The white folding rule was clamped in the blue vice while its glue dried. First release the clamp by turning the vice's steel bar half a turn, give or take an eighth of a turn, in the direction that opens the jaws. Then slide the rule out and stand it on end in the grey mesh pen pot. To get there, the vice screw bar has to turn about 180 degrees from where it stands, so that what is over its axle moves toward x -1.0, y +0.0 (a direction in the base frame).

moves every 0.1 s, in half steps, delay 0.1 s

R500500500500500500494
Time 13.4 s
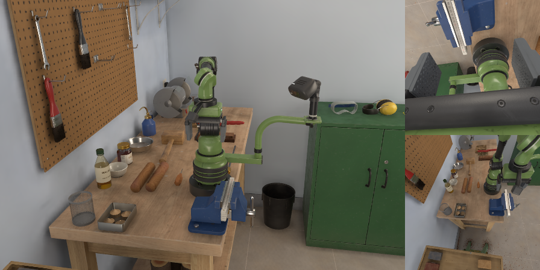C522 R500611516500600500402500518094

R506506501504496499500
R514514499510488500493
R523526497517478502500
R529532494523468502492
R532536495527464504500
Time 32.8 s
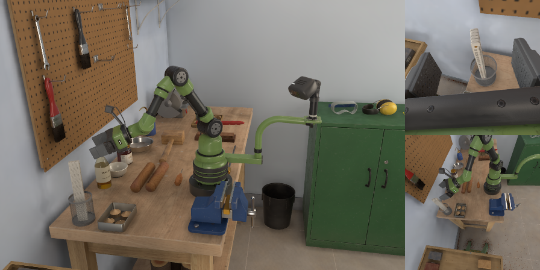C522 R404625535408533481480500598094

hold
hold
hold
hold
hold
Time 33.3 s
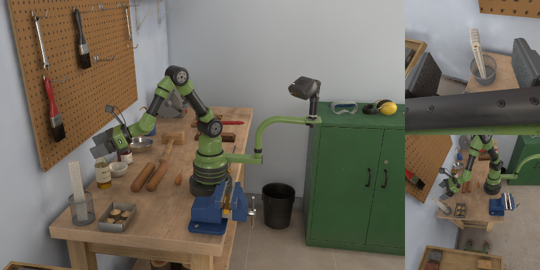C522 R404625535408533481480500598094

hold
hold
hold
hold
hold
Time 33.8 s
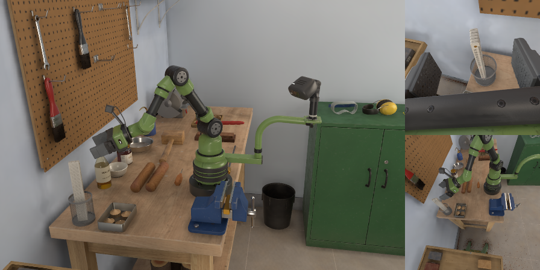C522 R404625535408533481480500598094

done
